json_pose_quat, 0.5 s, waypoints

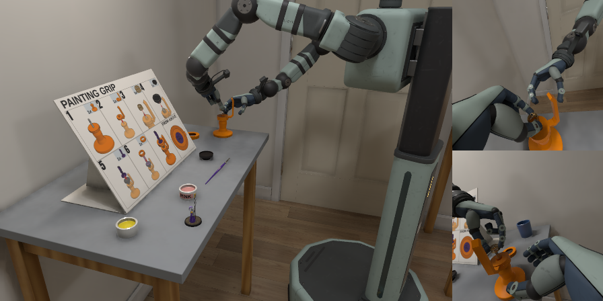R 526 141 875, -25 87 -42, 96 27 -1, 48, tips 13 9 105, 18 70 106, 3 70 105, -10 70 102. L 525 210 909, -33 -39 -86, -76 65 0, 6, tips 13 -26 104, 13 -53 105, 5 -37 55, -9 -36 49. Base. Camera -244 1151 1258, 57 -72 -40, -78 -62 0
{"right": {"position": [0.526, 0.141, 0.875], "rotation": [0.430, -0.511, -0.672, -0.320], "gripper": 0.048, "thumb": [0.013, 0.009, 0.105], "index": [0.018, 0.070, 0.106], "middle": [0.003, 0.070, 0.105], "ring": [-0.010, 0.070, 0.102]}, "left": {"position": [0.525, 0.210, 0.909], "rotation": [0.237, 0.405, -0.876, 0.112], "gripper": 0.006, "thumb": [0.013, -0.026, 0.104], "index": [0.013, -0.053, 0.105], "middle": [0.005, -0.037, 0.055], "ring": [-0.009, -0.036, 0.049]}, "base": [0.000, 0.000, 0.000]}

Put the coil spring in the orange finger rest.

{"right": {"index": [0.018, 0.070, 0.105], "middle": [0.003, 0.069, 0.105], "ring": [-0.010, 0.071, 0.102]}, "left": {"position": [0.524, 0.210, 0.894], "gripper": 0.000, "thumb": [0.013, -0.033, 0.103], "index": [0.014, -0.047, 0.103], "ring": [-0.009, -0.036, 0.048]}}
